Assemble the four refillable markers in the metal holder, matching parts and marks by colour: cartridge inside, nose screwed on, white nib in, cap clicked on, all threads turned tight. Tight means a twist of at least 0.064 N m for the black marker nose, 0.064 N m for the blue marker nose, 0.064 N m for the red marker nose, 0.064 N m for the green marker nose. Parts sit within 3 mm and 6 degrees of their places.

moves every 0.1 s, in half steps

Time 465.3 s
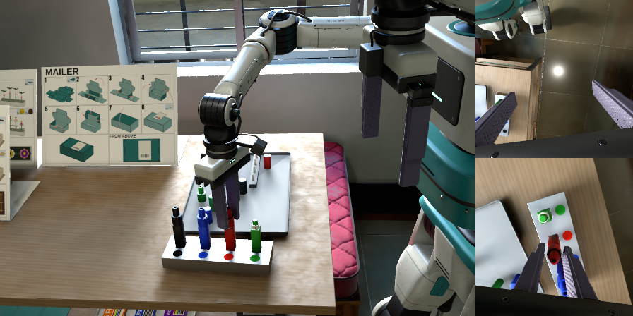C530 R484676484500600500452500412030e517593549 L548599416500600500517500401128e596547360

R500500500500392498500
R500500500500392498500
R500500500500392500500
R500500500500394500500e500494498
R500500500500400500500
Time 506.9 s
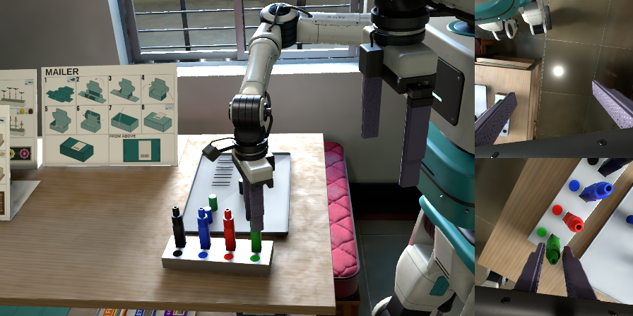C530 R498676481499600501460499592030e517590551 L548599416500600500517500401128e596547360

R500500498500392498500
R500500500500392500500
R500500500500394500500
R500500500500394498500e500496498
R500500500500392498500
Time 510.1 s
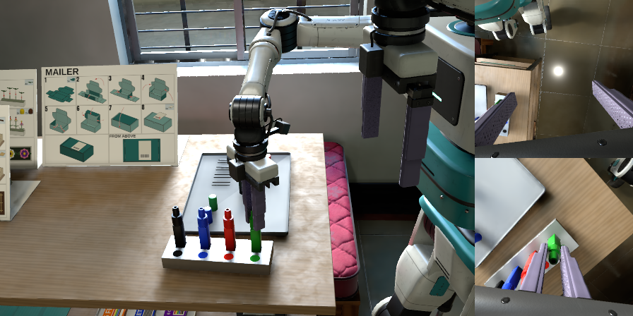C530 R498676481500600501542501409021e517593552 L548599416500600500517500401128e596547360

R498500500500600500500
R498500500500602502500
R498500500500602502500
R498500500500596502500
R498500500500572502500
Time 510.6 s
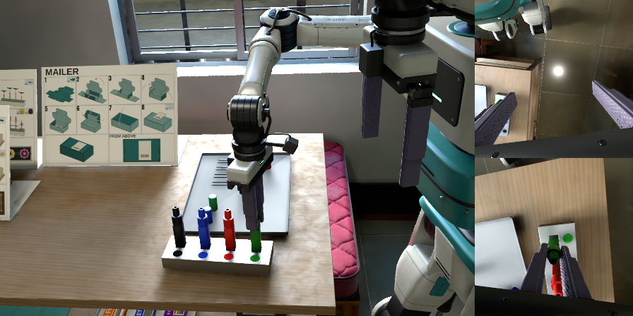C530 R498676481501600501453501412021e517592551 L548599416500600500517500401128e596547360

R500500500500484500500
hold
hold
hold
hold
R500500500500546500500
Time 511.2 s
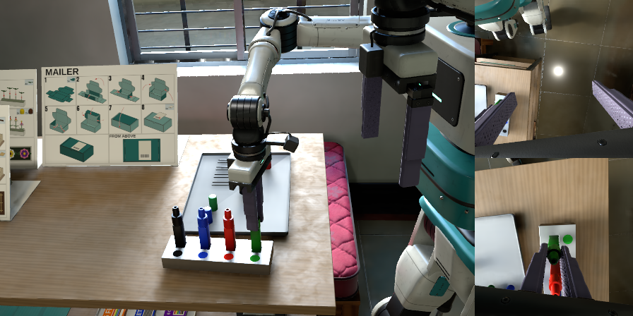C530 R498676481501600501465501406021e517593551 L548599416500600500517500401128e596547360

R500500500502590500500
R500500500502604500500
R500500502502606502500e500490498
R500500502502606502500
R500500502502606500500
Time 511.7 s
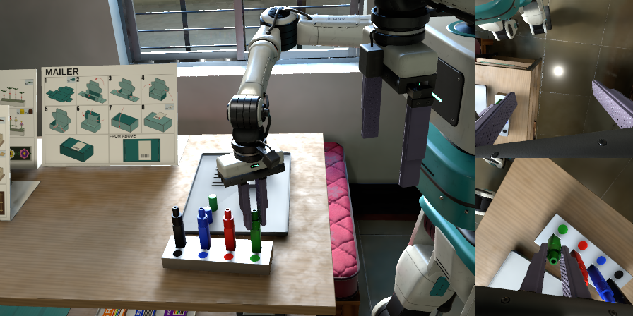C530 R498676481501600500404501473021e517592551 L548599416500600500517500401128e596547360

R500502502502606500500
R500502502504606500500
R502500502504606500500
R502500502502606500500e500492498
R502500502502606500500
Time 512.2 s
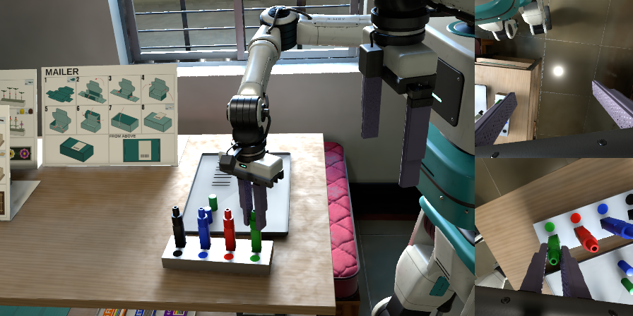C530 R498676481501600500426501568021e517591551 L548599416500600500517500401128e596547360

R500500500504606500500
R500500500504606498500
R500500502502606500500e500490496
R502500502502608500500
R502500502502602500500
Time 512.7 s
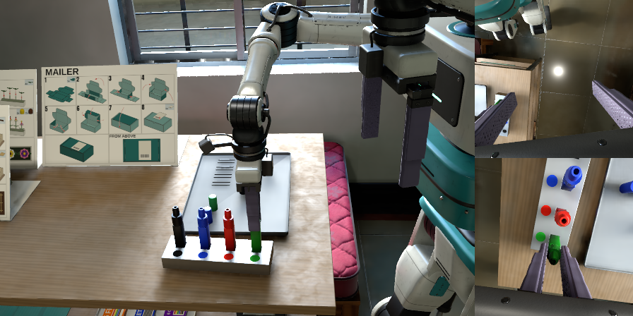C530 R498676481501600500519500598021e517589551 L548599416500600500517500401128e596547360

R502500500502576498500
R500500500500466500500
hold
hold
hold
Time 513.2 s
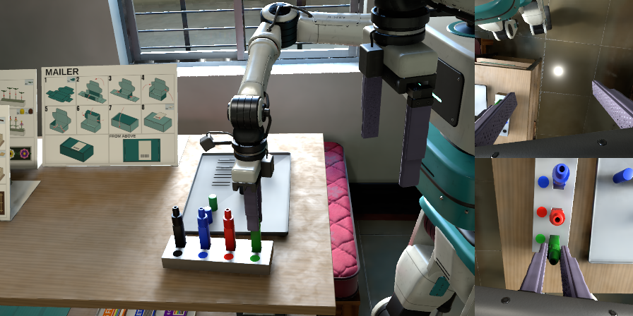C530 R498676481501600500523500597021e517590551 L548599416500600500517500401128e596547360

hold
R500500500500544500500
R500500500500586498500
R500500500500598498500e500490496
R500500500502594500514
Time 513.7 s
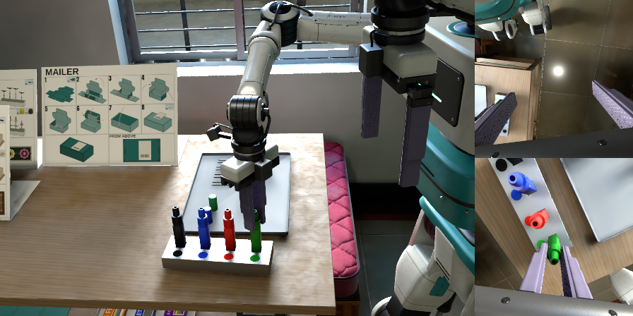C530 R498677481501600499573500568022e517589551 L548599416500600500517500401128e596547360

R498500500502560500500
R500500498500522500500
hold
R500500500
hold
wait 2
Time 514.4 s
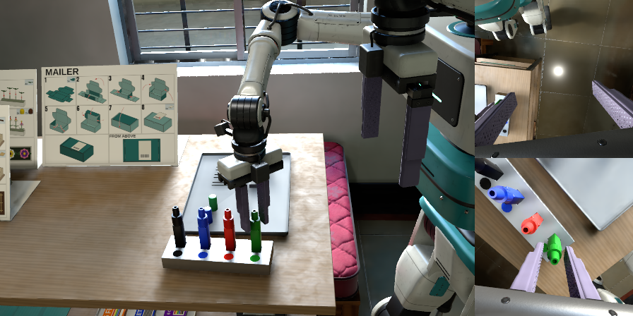C530 R498677481501600500584500554035e517588551 L548599416500600500517500401128e596547360

R500470500
R500442506
R500438532
R501454560500502498485
R499472582
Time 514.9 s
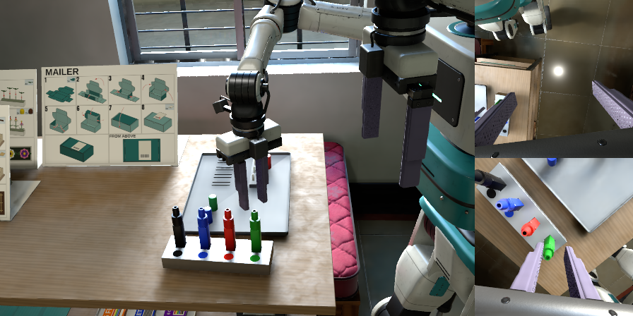C530 R498665488501600499585500553035e520582558 L548599416500600500517500401128e596547360

R499486596500502500500
R500498600
R500504600502502500500
R500510600502504500500
R500514600e547508567
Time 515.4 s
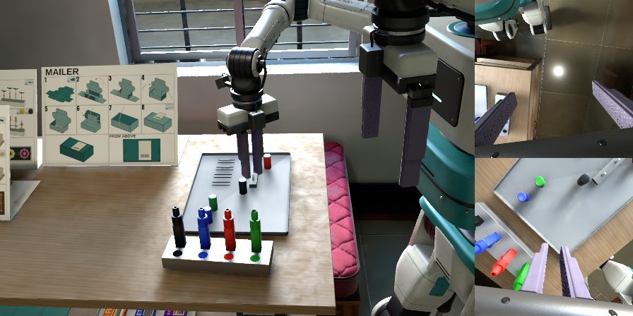C530 R497664515500600499586501551020e531583582 L548599416500600500517500401128e596547360

R500518600502502498500e549510563
R498522598502504498500e549516557
R499530596e551518553
R501534592502502500500
R499538584
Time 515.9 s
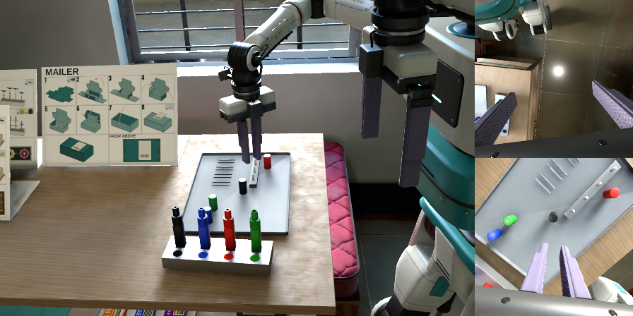C530 R497671542501600499587500549020e545588598 L548599416500600500517500401128e596548360

R499542576500502500500
R501546562
R499548546
R500548530502502502500
R500544516
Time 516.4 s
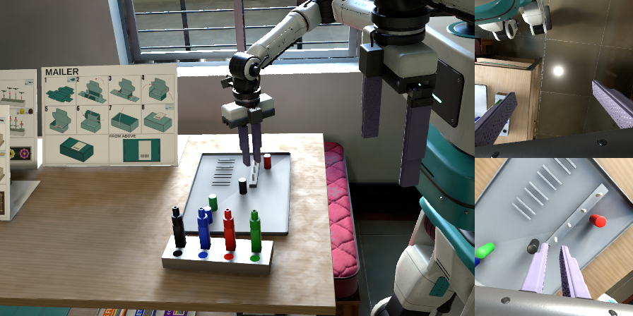C530 R497684557501600499588500548020e552593603 L548599416500600500517500401128e596547360

R500526506
R500508502
hold
hold
R500514500
R500526500500498498500
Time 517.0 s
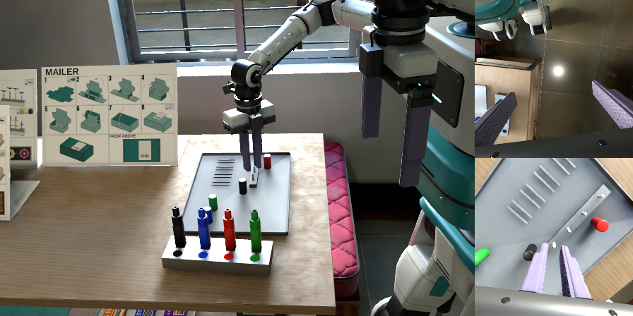C530 R497688558500600500588500548020e552594603 L548599416500600500517500401128e596547360

R500528500
R500524498
R500520500e496500496
R500514500e494496494
hold
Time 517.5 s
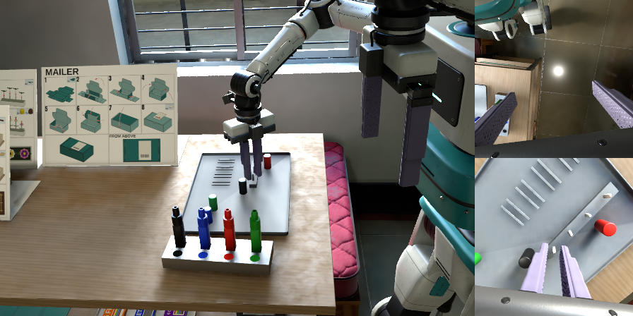C530 R497695558501600500587499548020e549595601 L548599416500600500517500401128e596547360

hold
R498500500500500502500
R498500500500500502480
hold
hold
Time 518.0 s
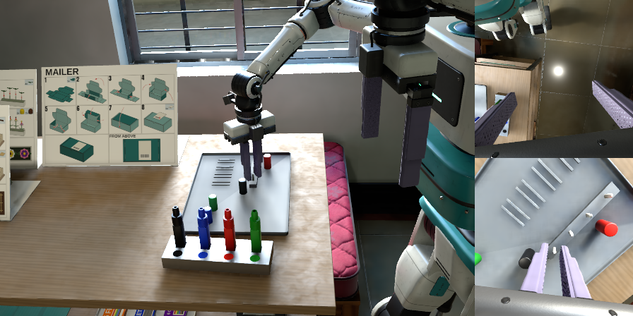C530 R497695558500600500587500548020e549595601 L548599416500600500517500401128e596547360

hold
hold
hold
hold
hold
R500470498
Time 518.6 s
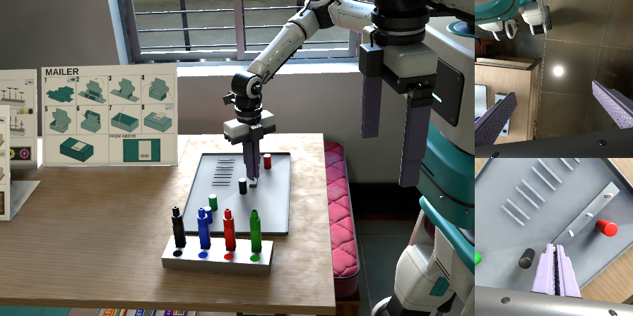C530 R497695558500600500587500548004e549595601 L548599416500600500517500401128e596547360

R496438494
R486426478
R477428462
R467432443
R459438431
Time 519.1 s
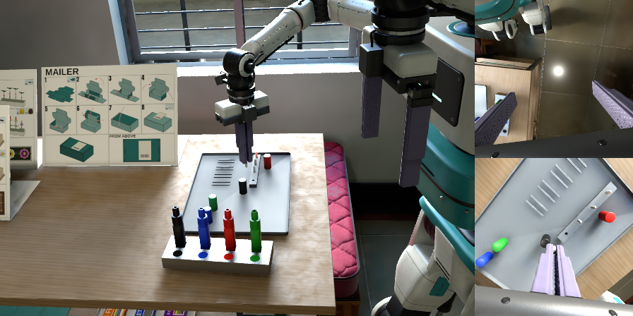C530 R492676550500600500587500548004e546590599 L548599416500600500517500401128e596547360

R455448425
R453456423e443470439
R451462419e443472431
R449464417e445484427
R449470417e449490423
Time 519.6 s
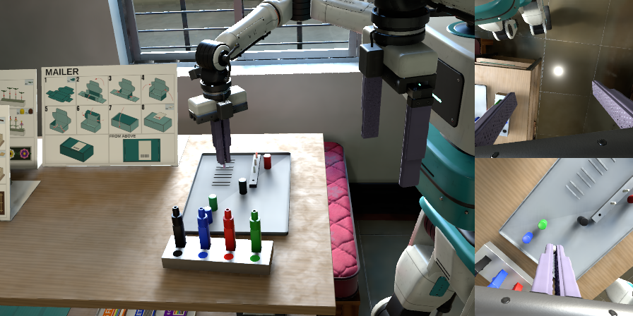C530 R479664528501600500587499548004e530584581 L548599416500600500517500401128e596547360

R449474417
R447478415
R447480413
R449484417
R453488423500502502500
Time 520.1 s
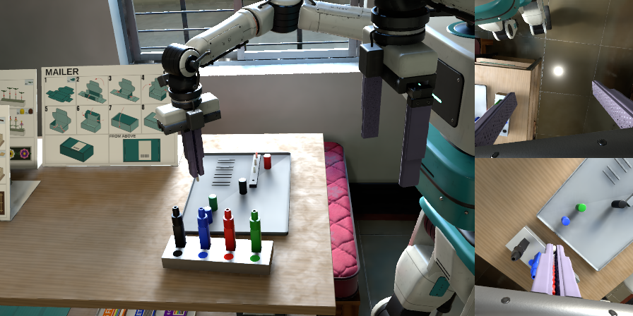C530 R465658504501600500587499548004e519583555 L548599416500600500517500401128e596547360

R457494431
R463500439
R467508449
R475514462
R484510480
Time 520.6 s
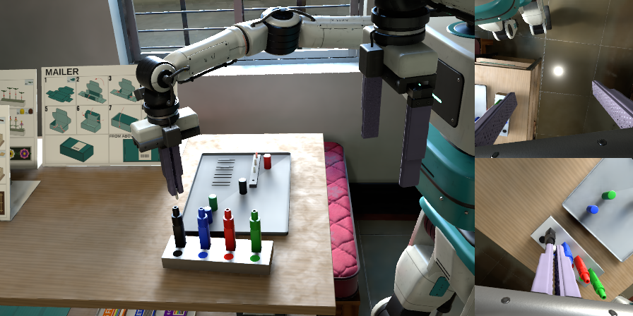C530 R456658489501600500588499548004e516588532 L548599416500600500517500401128e596547360

R494504494
hold
hold
hold
hold
R500502500
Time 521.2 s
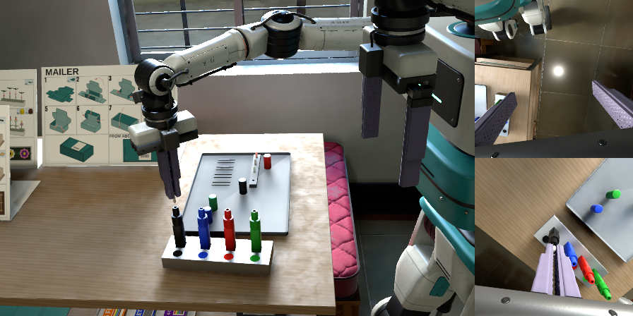C530 R455659488500600500588500548004e516588531 L548599416500600500517500401128e596547360

R500508500
R500512500
R500512500
R500510500498500500500
R500510500
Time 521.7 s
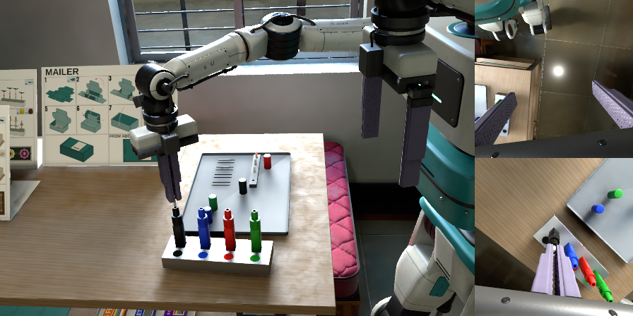C530 R455661488500600500588500548004e516589531 L548599416500600500517500401128e596547360

R498510500
R500512500
R500512500
R500510500
R500508500
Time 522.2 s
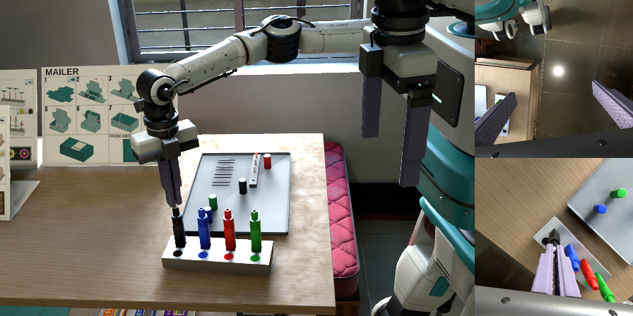C530 R455664488500600499588500548004e516591531 L548599416500600500517500401128e596547360

R500510500
R500510500
R500510500
hold
hold
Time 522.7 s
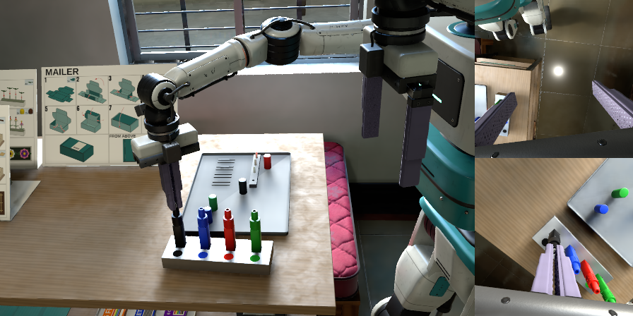C530 R455666488500600499588500548004e516592531 L548599416500600500517500401128e596547360

hold
R500502500500500500514
hold
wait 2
R498502500
hold
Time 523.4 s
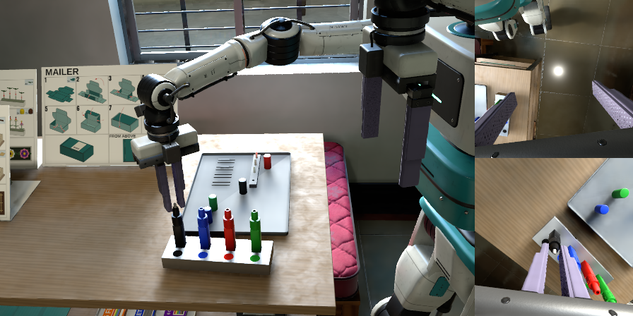C530 R455667488500600499588500548018e516592531 L548599416500600500517500401128e596547360

R502496504
R512480518
R519468538
R531474562
R543490579
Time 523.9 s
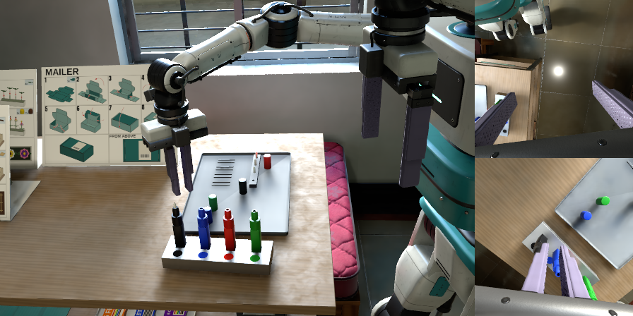C530 R460662498499600499588501548018e517587545 L548599416500600500517500401128e596547360

R551502589
R553506593
R553510595
R551512593e541494589
R551516593
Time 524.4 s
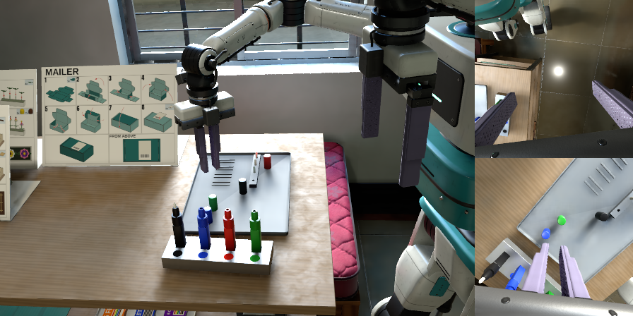C530 R474664523499600499588501548018e526584574 L548599416500600500517500401128e596547360

R551518593
R551522593
R549524591502500498500
R549528591
R549532587
